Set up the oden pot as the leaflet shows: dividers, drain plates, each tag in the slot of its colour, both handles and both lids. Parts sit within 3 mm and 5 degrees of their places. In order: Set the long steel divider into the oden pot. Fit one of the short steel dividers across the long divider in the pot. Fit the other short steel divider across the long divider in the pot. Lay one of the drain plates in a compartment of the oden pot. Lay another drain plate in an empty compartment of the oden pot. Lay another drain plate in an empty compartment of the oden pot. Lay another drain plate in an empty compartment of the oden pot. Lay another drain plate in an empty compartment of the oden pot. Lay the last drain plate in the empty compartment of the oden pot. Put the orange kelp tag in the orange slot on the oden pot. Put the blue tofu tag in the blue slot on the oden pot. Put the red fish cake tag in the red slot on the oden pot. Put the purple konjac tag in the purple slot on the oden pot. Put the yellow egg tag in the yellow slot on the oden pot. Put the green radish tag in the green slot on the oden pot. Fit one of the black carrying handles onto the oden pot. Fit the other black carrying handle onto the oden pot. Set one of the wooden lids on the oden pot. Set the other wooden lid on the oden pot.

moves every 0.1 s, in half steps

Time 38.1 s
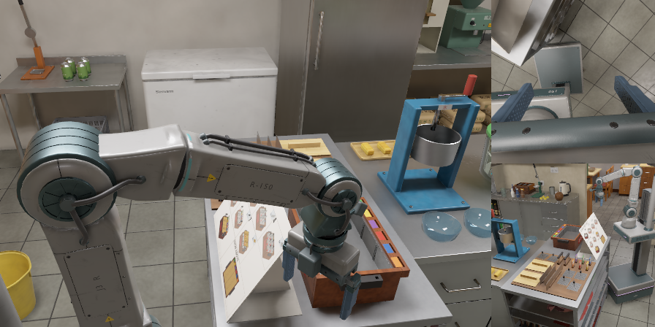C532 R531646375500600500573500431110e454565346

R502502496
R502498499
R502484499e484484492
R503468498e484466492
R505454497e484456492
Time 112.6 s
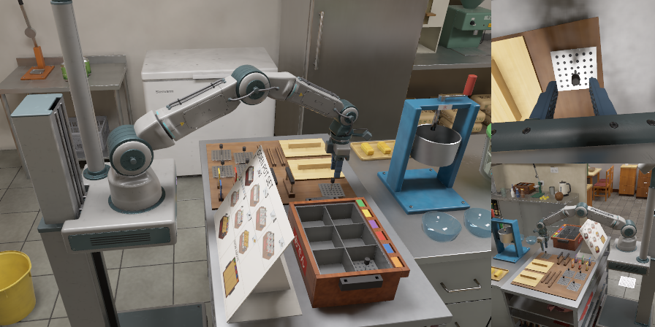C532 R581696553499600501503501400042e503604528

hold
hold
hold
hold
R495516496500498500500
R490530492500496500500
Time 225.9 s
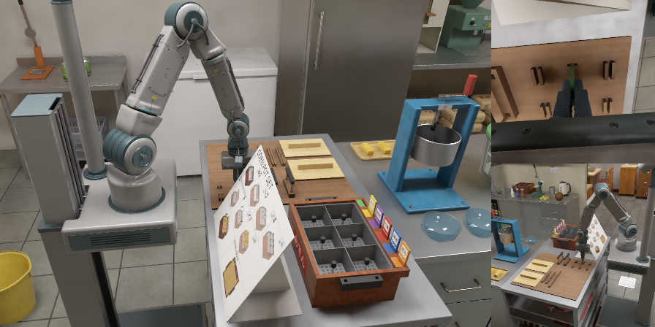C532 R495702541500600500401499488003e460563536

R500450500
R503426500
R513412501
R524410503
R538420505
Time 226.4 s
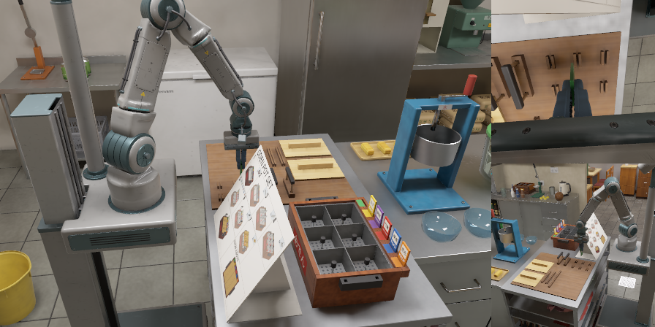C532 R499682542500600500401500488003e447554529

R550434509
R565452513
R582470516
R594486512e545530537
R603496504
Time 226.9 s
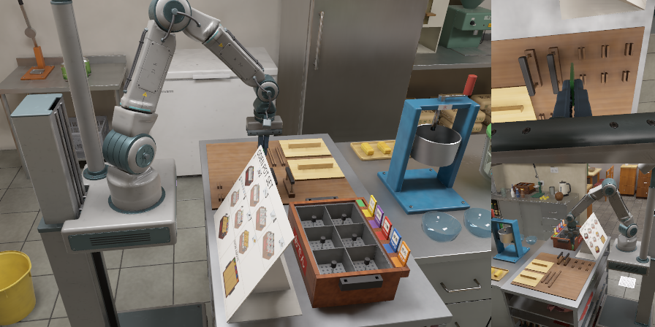C532 R519672545499600500401499488003e450556531

R607500489
R609500475
R606500462
R603500455
R600500447500500497500
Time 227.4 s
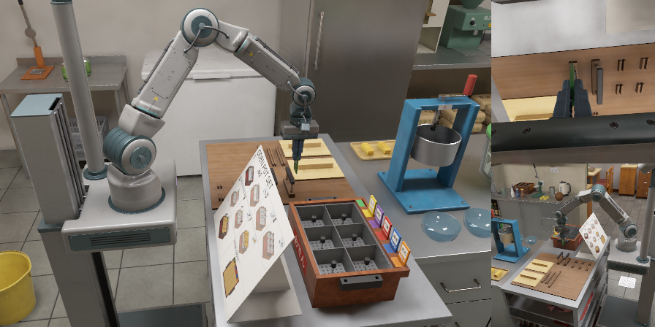C532 R546673536499600500401499488003e469567534

R598500441
R594500436
R592500433
R591500431
R592500433
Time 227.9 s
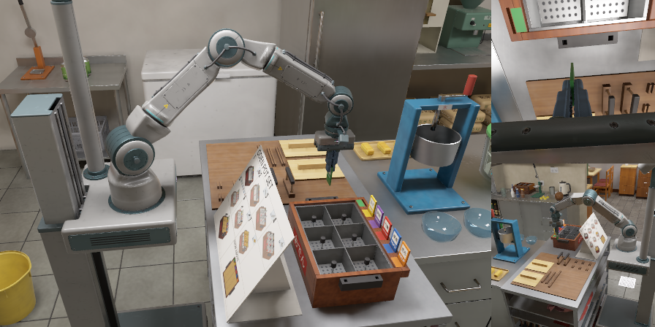C532 R568673521500600500401500488003e487579527

R589502435
R587504436
R578506440
R566508448
R546510465
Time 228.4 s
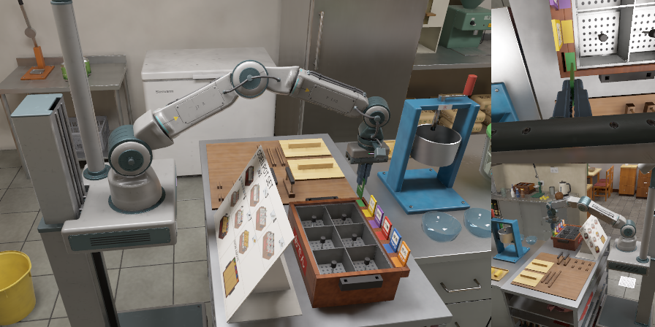C532 R589674504499600500401500488003e503596516

R526512482
R513512494
R508506497
R503504498
hold
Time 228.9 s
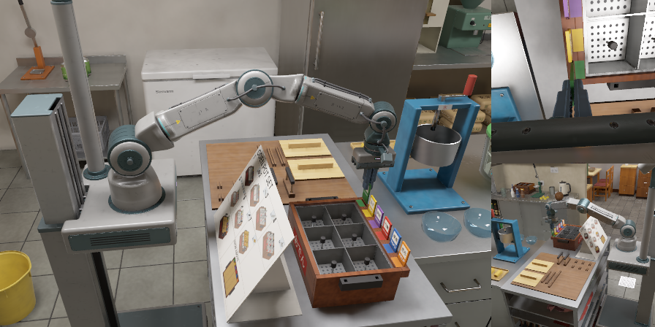C532 R593677502500600500401500488003e507601512

hold
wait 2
R500500500
R500504500
R500508500
R500512500500500503500
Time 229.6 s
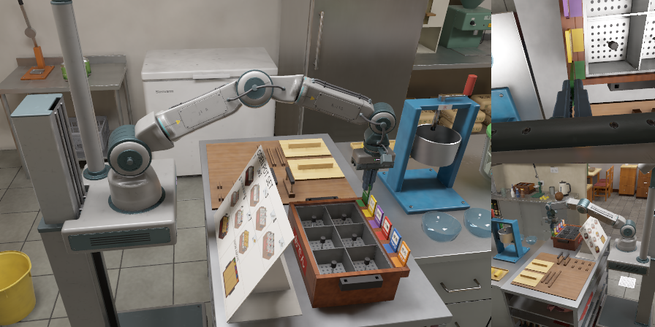C532 R593678502500600500401500488003e507602513

R500512500
R500512500500500500500
R500512500
R498512501
R500512500
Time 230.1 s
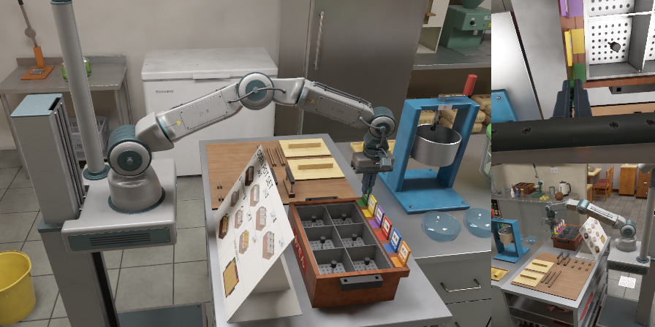C532 R593681502499600500401500488003e507603513

R500512500
R500512500
R500510500
hold
hold
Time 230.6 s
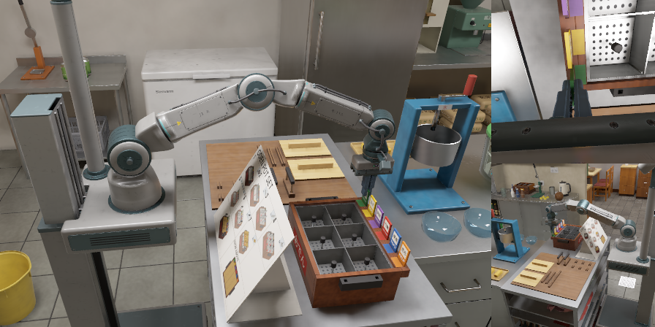C532 R593682502499600500401500488003e508604513

hold
R500500500
hold
hold
hold
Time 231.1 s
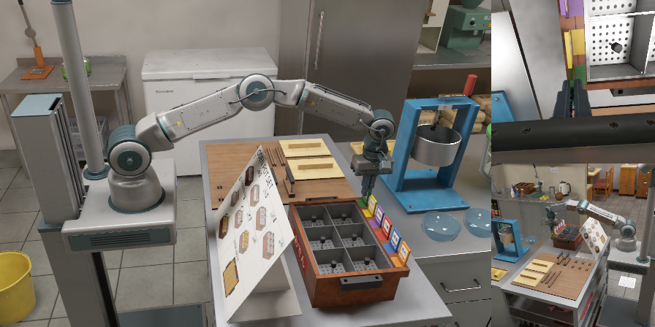C532 R593682502499600500401499488003e508604513

R500500500500500500539
hold
hold
hold
R500494500
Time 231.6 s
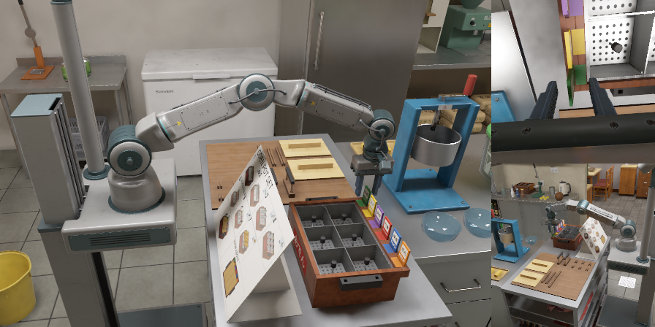C532 R593682502499600500401499488042e508604513

R500478500
R497462502
R490456507
R475462517
R452474536
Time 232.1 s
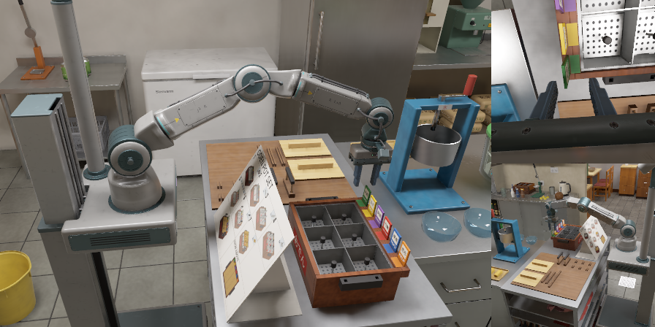C532 R590674504500600500401500488042e505598514

R431488551
R416498561
R413506564
R413510564
R414512565
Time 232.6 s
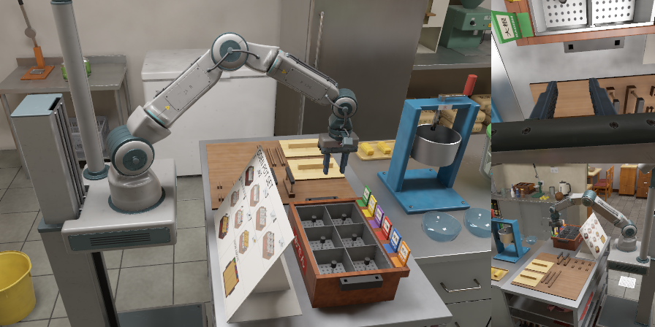C532 R568674521500600500401500488042e489581526

R414514565
R413514564
R413516564
R413516564
R416520564
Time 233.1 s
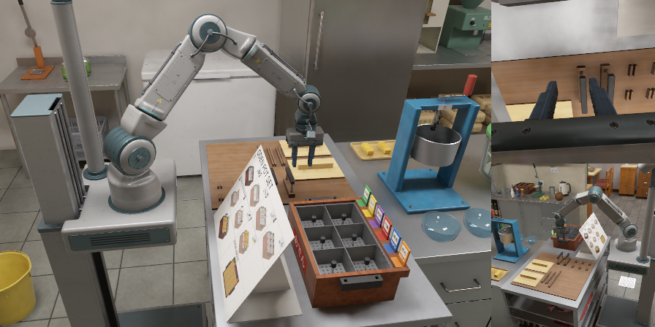C532 R548678536500600500401500488042e474570534

R417524563
R419528559
R428532553
R444536542
R462536529
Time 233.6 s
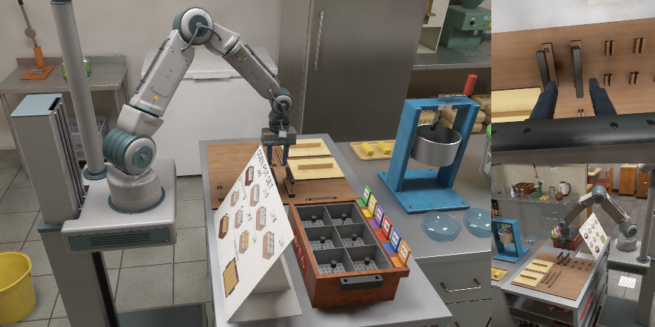C532 R528686551500600500401500488042e464567540

R480532514
R493524505502500499500
hold
hold
hold
hold
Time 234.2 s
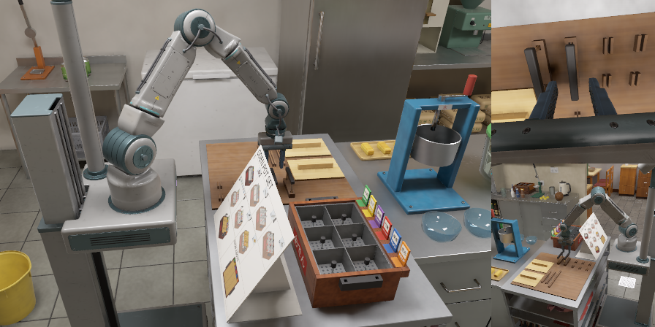C532 R527690553500600500401500488042e465569542

R500516500
R500532500
R500546500498500501500
R500546500
R500536500
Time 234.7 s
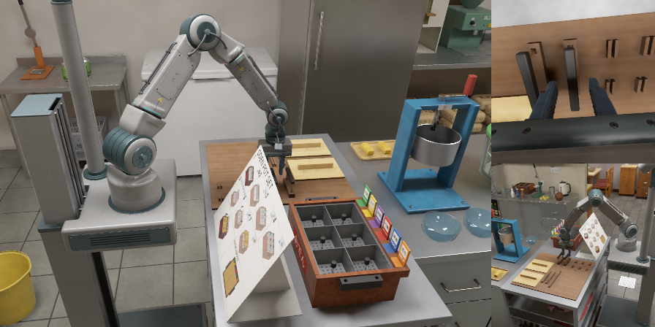C532 R526699553500600500401500488042e469573544

R500524500
R500512500
R500504500
hold
hold
R500500500500500500460
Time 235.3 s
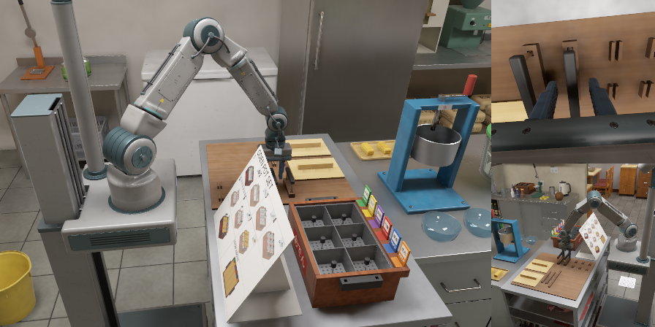C532 R527702553500600500401500488042e471575545

R500500500500500500460
R500500500500500500463
hold
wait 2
R500490500
R499474498
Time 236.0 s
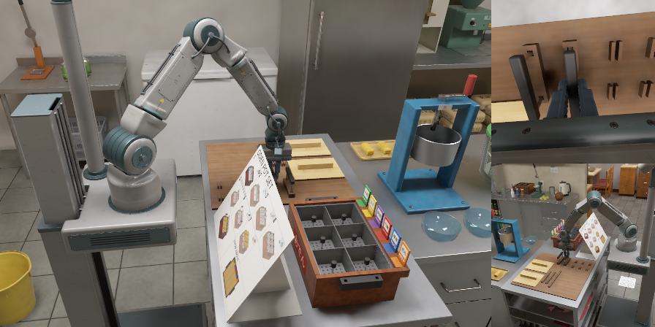C532 R527701553500600500401500488013e470575545

R500452497500498500500
R501434494500496500500
R508420490500492500500
R512414482500484500500
R521418468500476500500
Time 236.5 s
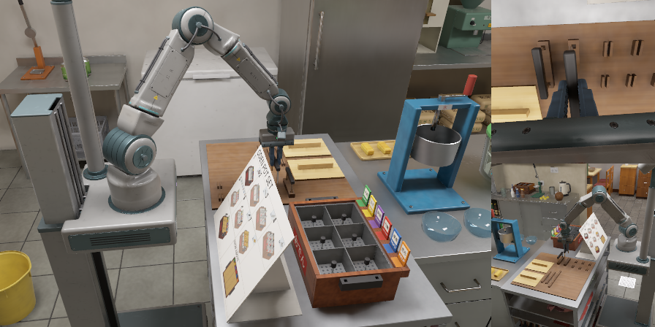C532 R528684551500600500402500481013e463566539

R531430454500472500500
R542448438500470500500e509486464
R550468426500468500500
R556484417500466500500
R555494408500464500500
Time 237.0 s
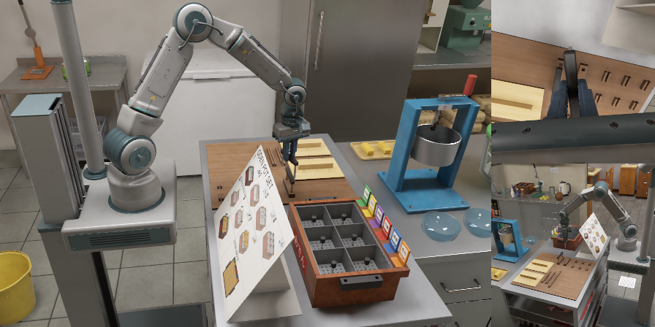C532 R539672534500600500411500455013e466563529

R553498402499464498500
R549500399499462498500
R545502397500462500500
R541500395500462500500
R539500392499462498500
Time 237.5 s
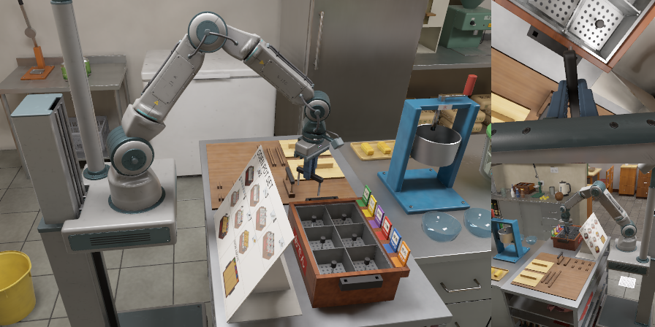C532 R551672508500600500431500428013e477565516

R535500393499462498500
R532500392499464498500
R529498392499464498500
R529498392498462501500
R527500393498462501500
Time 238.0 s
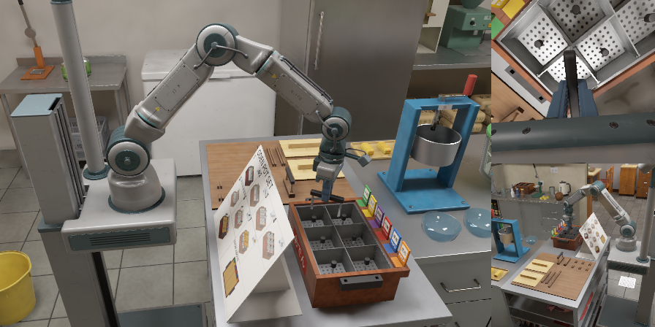C532 R559672480500600500459500409013e485569501

R529500392500462500500
R526500391499462498500
R528500390499462498500
R527500393500462500500
R527502393500464500500
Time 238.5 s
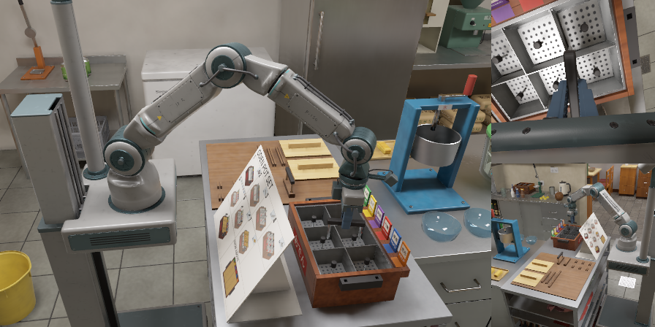C532 R566672451500600500492500400013e492577484

R527504393499468498500
R524506402499476498500
R520508417500484500500
R515512441500492500500
R509514464
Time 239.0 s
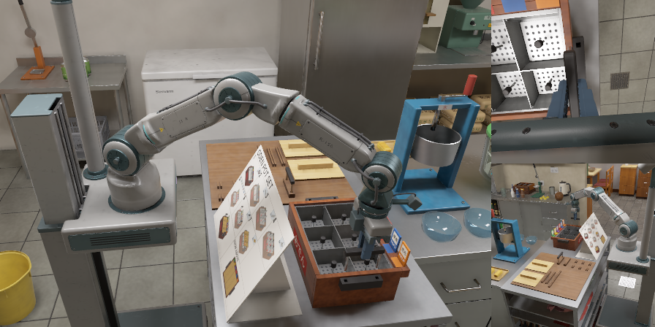C532 R571674428500600501511501401013e497589469

R504512485
R502506496
hold
hold
R500498500500498500500
